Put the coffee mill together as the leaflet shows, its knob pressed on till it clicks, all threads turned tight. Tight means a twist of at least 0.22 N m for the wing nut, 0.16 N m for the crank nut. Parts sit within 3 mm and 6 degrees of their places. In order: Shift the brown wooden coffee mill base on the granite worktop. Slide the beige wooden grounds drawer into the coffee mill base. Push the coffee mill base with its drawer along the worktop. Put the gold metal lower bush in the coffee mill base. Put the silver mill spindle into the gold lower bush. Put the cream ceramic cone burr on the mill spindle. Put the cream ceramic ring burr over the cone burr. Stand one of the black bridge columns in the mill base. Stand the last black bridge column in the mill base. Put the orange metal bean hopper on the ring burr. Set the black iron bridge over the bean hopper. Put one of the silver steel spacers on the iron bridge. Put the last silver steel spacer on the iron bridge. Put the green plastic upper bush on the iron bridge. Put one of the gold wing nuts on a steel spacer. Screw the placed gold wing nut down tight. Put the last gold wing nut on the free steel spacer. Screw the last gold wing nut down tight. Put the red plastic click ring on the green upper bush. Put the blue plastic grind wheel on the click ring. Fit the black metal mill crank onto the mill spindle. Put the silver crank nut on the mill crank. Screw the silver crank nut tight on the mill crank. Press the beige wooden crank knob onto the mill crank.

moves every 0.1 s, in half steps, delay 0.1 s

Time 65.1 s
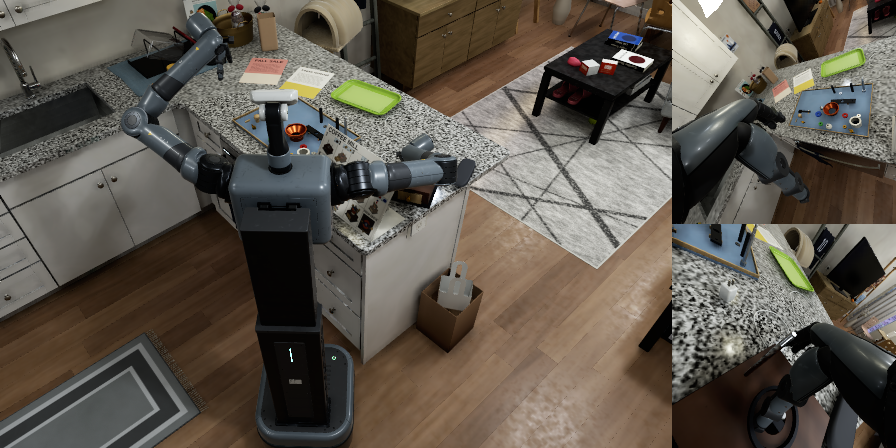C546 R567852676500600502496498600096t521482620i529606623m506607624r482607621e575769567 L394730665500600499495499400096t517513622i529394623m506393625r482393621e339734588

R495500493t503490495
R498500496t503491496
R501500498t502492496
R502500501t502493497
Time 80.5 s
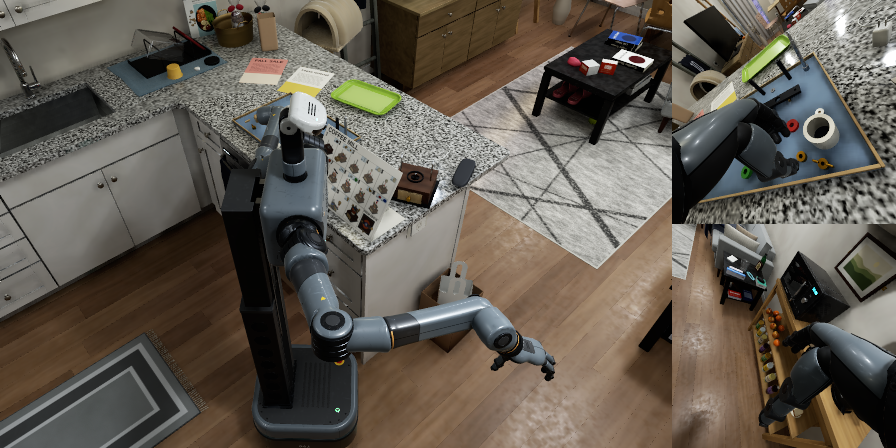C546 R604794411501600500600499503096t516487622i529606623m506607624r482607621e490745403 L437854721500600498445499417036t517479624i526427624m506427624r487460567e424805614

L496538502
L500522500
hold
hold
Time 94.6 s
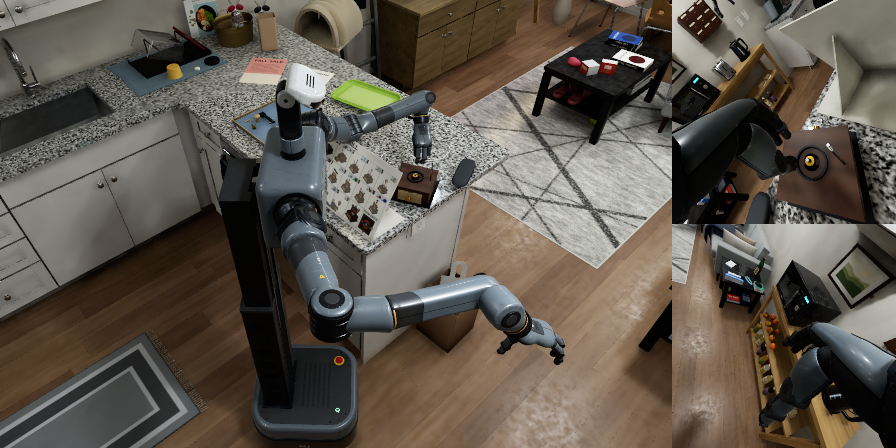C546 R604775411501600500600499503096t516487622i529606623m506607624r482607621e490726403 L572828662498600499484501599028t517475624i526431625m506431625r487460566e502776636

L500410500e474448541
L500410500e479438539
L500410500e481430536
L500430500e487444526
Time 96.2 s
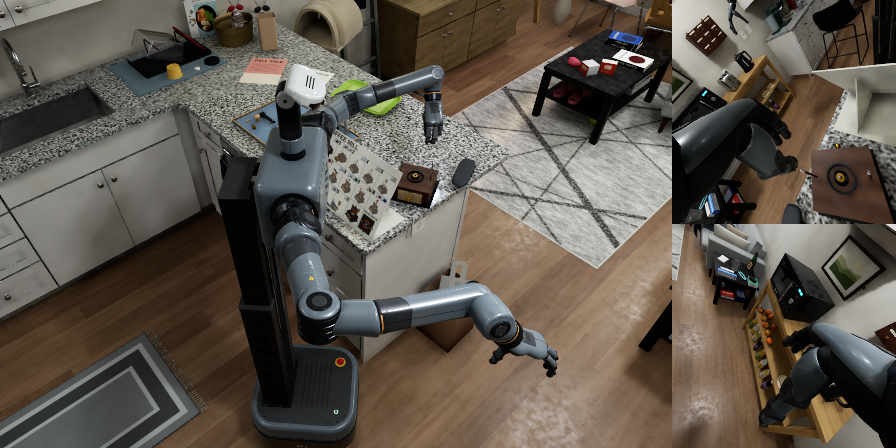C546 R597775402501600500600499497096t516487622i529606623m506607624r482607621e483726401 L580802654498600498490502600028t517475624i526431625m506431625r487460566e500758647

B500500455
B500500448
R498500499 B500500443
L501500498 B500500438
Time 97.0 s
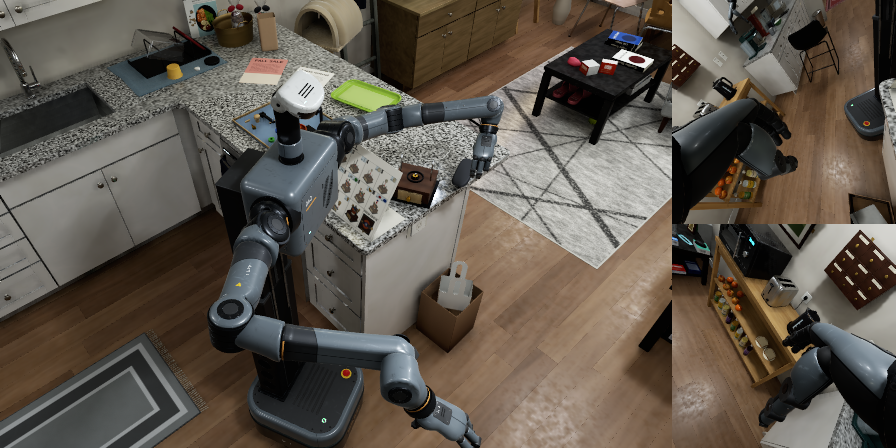C546 R543775359501600500593499462096t516487622i529606623m506607624r482607621e439725397 L616801601497600499526501597028t517475624i526431625m506431625r487460566e537758623

B500500419
B500500418
B500500417
B500500417
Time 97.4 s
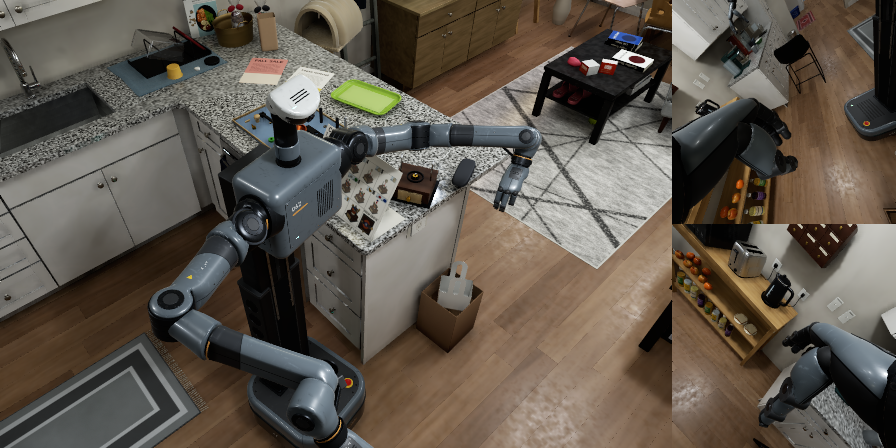C546 R499775341501600500581499441096t516487622i529606623m506607624r482607621e407725404 L628801558497600500549501587028t517475624i526431625m506431625r487460566e557758600

B500500417
B500500418
B500500419
B500500422
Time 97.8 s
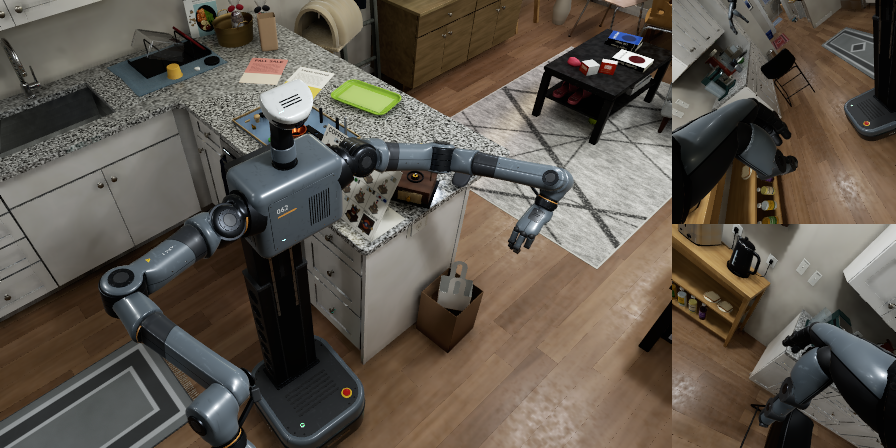C546 R450775335501600500563499423096t516487622i529606623m506607624r482607621e378725419 L630801512497600501569501572028t517475624i526431625m506431625r487460566e572758571

B500500426
B500500429
B500500433
B500500438
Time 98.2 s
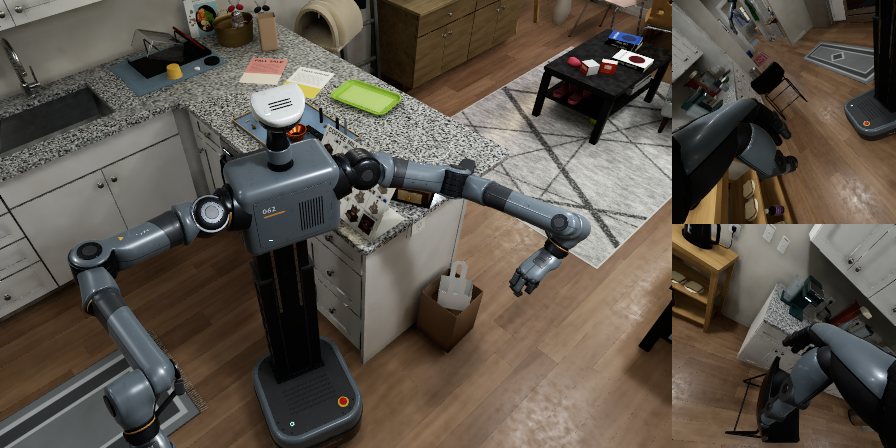C546 R407775340501600500544499410096t516487622i529606623m506607624r482607621e355725439 L622801472498600501583501555028t517475624i526431625m506431625r487460566e579758542

R502498501 B500500444
L500500503 B500500450
B500500455
R503500500 B500500462
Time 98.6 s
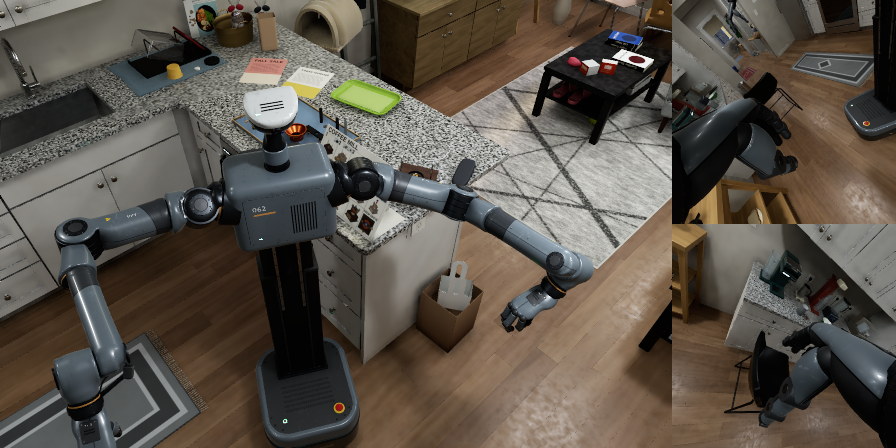C546 R376775350501600499528499404096t516487622i529606623m506607624r482607621e340725457 L610801445498600502592501540028t517475624i526431625m506431625r487460566e579758519

R503500500 L503500503 B500500469
B500500476
B500500482
R504498501 L503500503 B500500490
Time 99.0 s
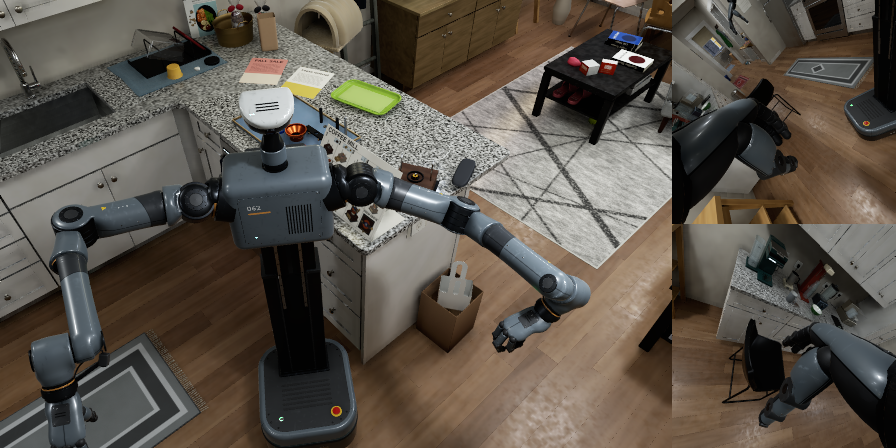C546 R360775358501600499520499402096t516487622i529606623m506607624r482607621e334726469 L602801431498600502595501532028t517475624i526431625m506431625r487460566e577758506

hold
R503500500 B498500506
B494500515
B490500525
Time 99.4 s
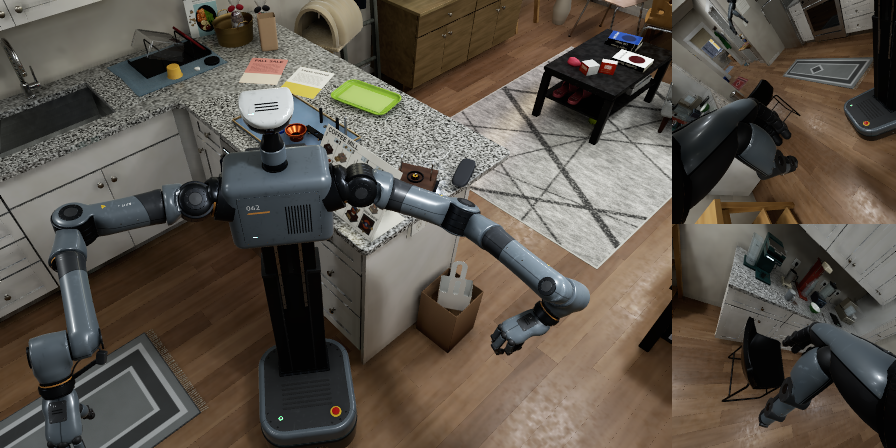C546 R360775358501600499519499402096t516487622i529606623m506607624r482607621e333726471 L602801431498600502595501531028t517475624i526431625m506431625r487460566e577758504

R502496504 B487500533
R503496505 L501498508 B484500541
B480499548
R503498503 L502500504 B477499555
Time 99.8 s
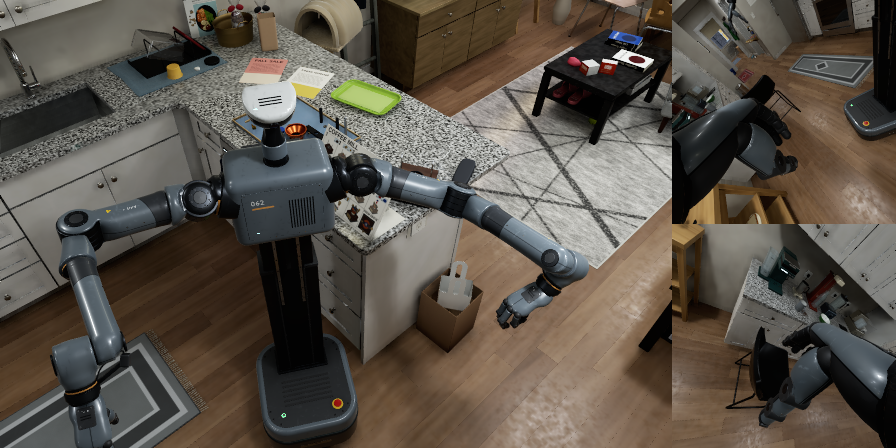C546 R378775356501600500530499404096t516487622i529606623m506607624r482607621e338726465 L610801454498600502591501541028t517475624i526431625m506431625r487460566e578758522

B475499560
B473498565
B470498571
L499498504 B469498575
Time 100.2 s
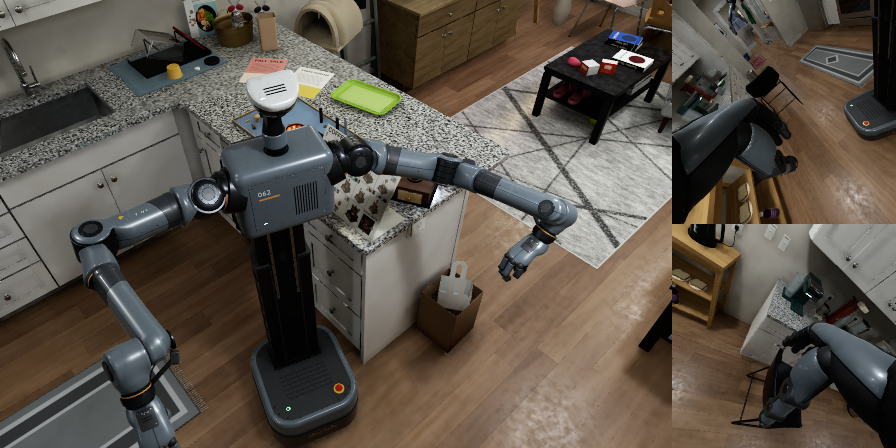C546 R410775356501600500547499412096t516487622i529606623m506607624r482607621e349726457 L619801497498600501581501558028t517475624i526431625m506431625r487460566e575758556

R500498503 B468498577
B466497580
B466497582
B466497581
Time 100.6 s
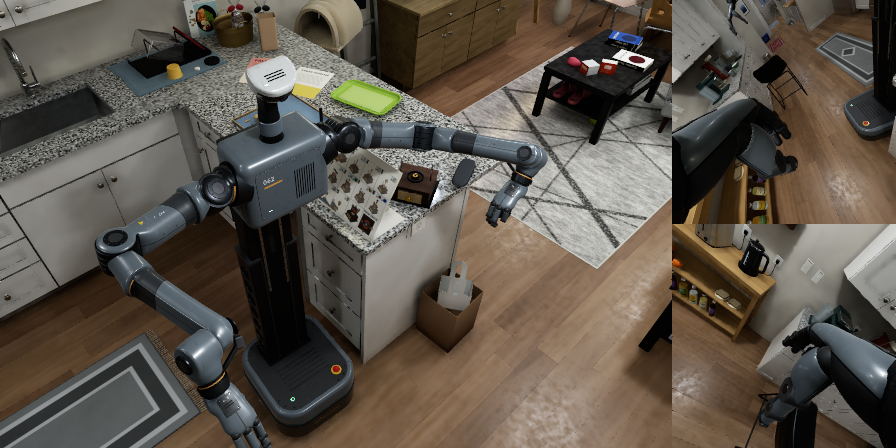C546 R450775366501600500567499426096t516487622i529606623m506607624r482607621e366726448 L619801553497600500565501576028t517475624i526431625m506431625r487460566e561758598

B466497578
B467497576
B469497574
B470498570
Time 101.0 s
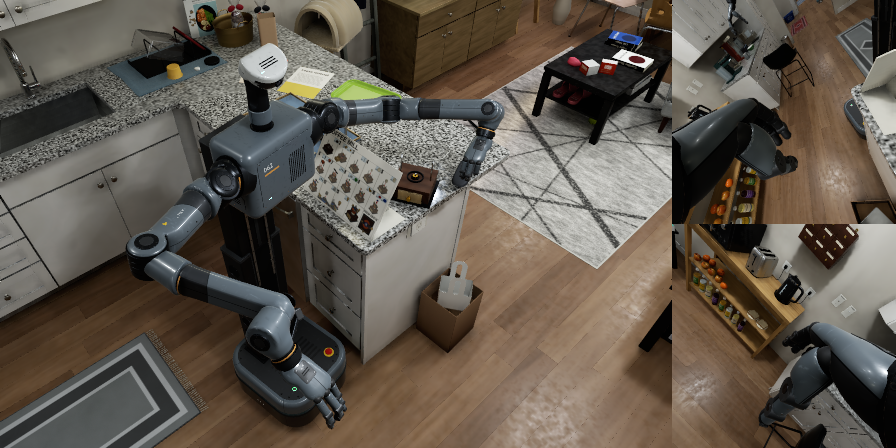C546 R486774385501600500583499444096t516487622i529606623m506607624r482607621e385726444 L604801608497600500545502589028t517475624i526431625m506431625r487460566e537758638

B472498565
R497502497 B474498560
B476498556
R498500496 L500500497 B479498548
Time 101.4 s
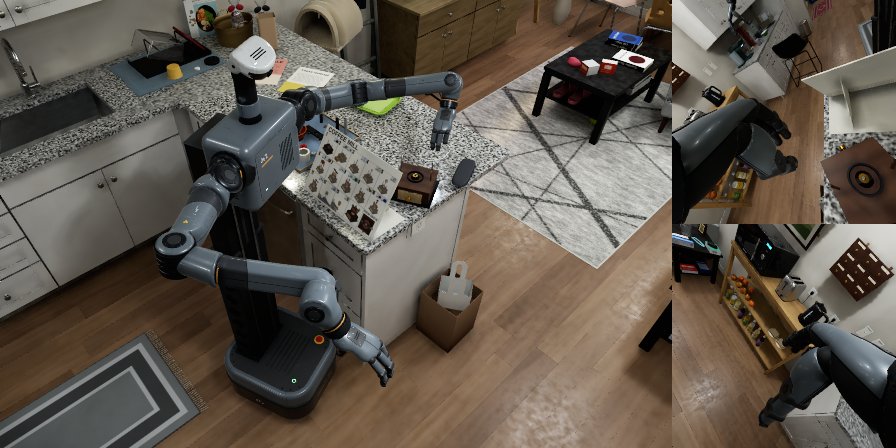C546 R511775407501600500593499462096t516487622i529606623m506607624r482607621e401726445 L582801649498600499526502597028t517475624i526431625m506431625r487460566e509758666

B482499541
L501500496 B485499533
L502500494 B489499526
R501502496 B493499519
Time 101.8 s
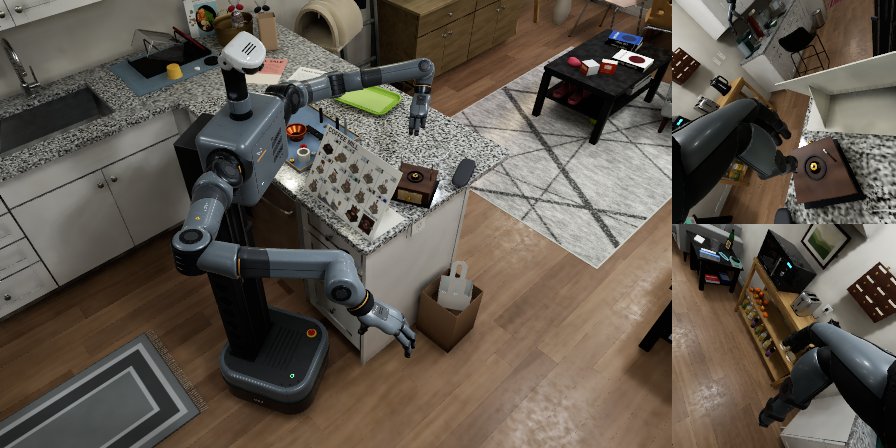C546 R523774422501600500596499474096t516487622i529606623m506607624r482607621e410726447 L565801671498600499514502599028t517475624i526431625m506431625r487460566e489758681

R501502496 L504500495 B496499511
R500502497
R500502497
hold
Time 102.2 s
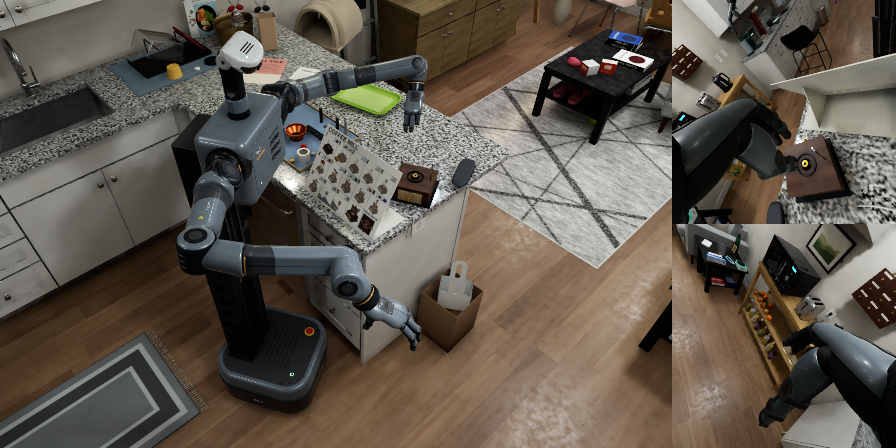C546 R525774425501600500597499476096t516487622i529606623m506607624r482607621e412726448 L561801675498600499512501599028t517475624i526431625m506431625r487460566e483758684

hold
hold
hold
R500504500 L500504500 B500500500
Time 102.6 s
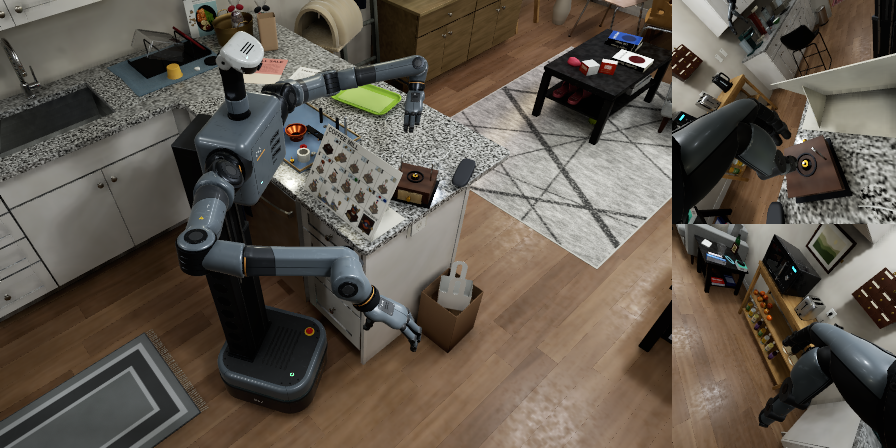C546 R525775425501600500597499476096t516487622i529606623m506607624r482607621e412726448 L561801675498600499512501599028t517475624i526431625m506431625r487460566e483758684

R500516500e500516500 L500516500e500516500
R500532500e500532500 L500532500e500534500
R500544500e500542500 L500544500e500544500
R500550500e500546500 L500552500e500546500
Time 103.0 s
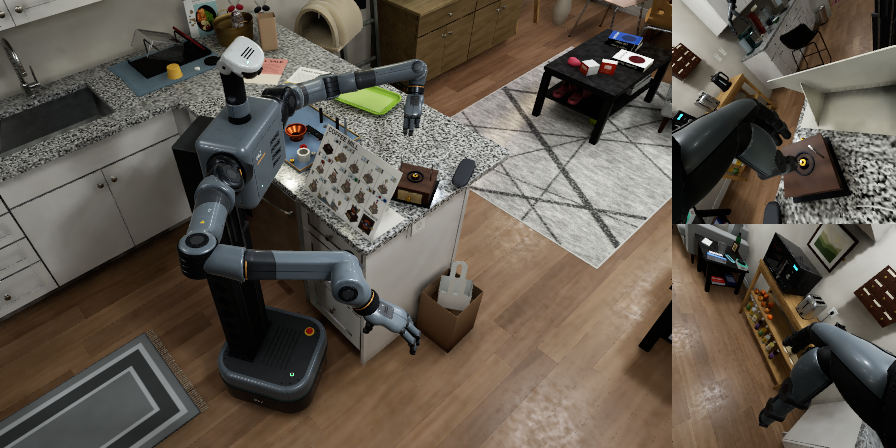C546 R525780425501600500597499476096t516487622i529606623m506607624r482607621e413729448 L561807675498600499511501599028t517475624i526431625m506431625r487460566e483762684

R500550500e500546500 L500550500e500546500
R500546500e500546500 L500546500e500544500
R500542500e500544500 L500542500e500544500
R498538499e500542500 L500538500e500542500
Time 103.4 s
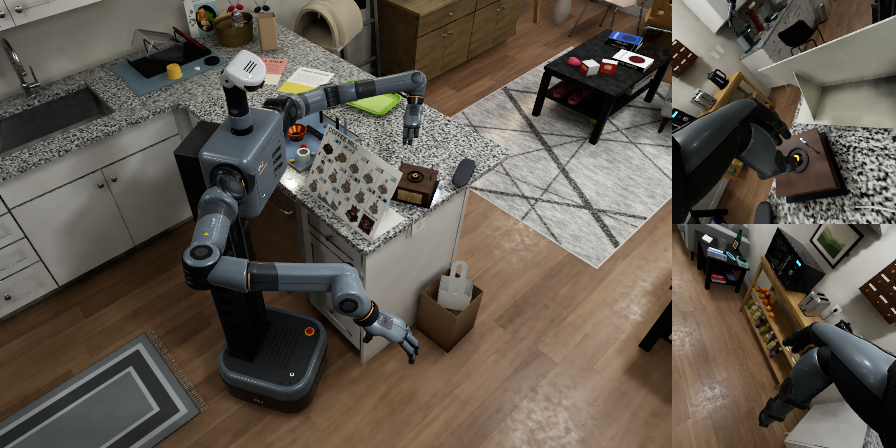C546 R525791425501600500597499476096t516487622i529606623m506607624r482607621e412739448 L561818675498600499512501599028t517475624i526431625m506431625r487460566e483772684

R500526500e500536500 L498526499e499534502
Le499518502
hold
hold
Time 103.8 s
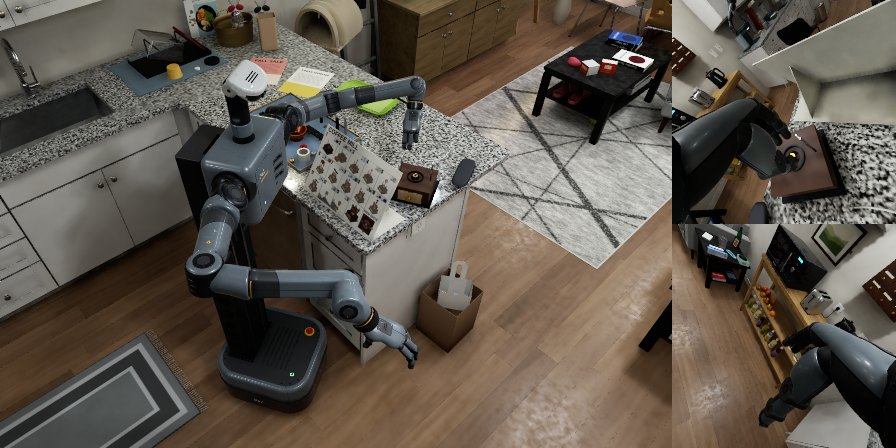C546 R525795425501600500597499476096t516487622i529606623m506607624r482607621e412747448 L561822675498600499512501599028t517475624i526431625m506431625r487460566e483779684

hold
hold
L493490512500494500500
L483480525500488500500
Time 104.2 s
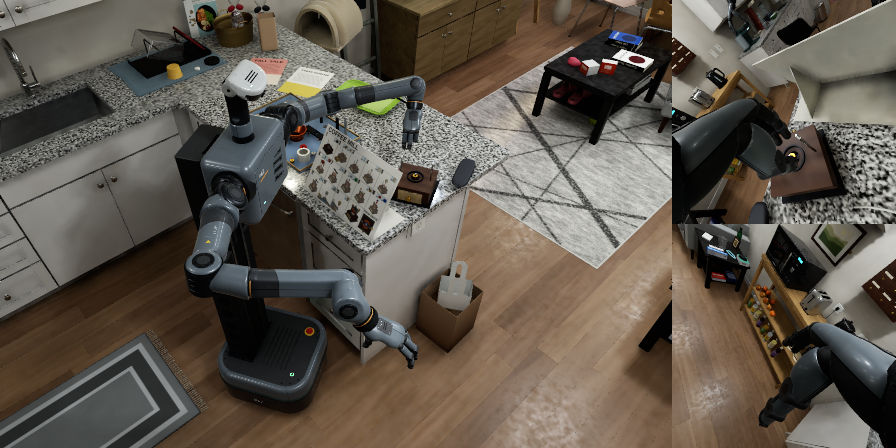C546 R525795425501600500597499476096t516487622i529606623m506607624r482607621e412747448 L561822675498600499511501599028t517475624i526431625m506431625r487460566e483779684

L471480536500480500500
L461486545500472500500
L453492558500468500500
L449498567500466500500
